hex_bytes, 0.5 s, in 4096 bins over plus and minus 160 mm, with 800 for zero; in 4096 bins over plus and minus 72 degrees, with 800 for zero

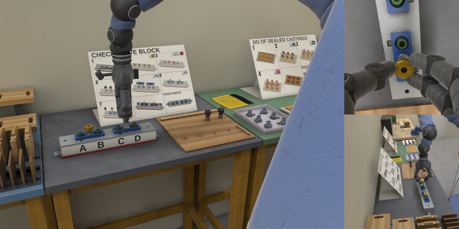R -157 410 962, 0 100 1, -22 -1 98, 16, tips 0 -20 176, 15 20 178, -15 18 178. Camera 520, 0 39 92, 100 0 0

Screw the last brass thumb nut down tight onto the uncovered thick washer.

7E980386E7E67FA800FE6800800800800800800800800800
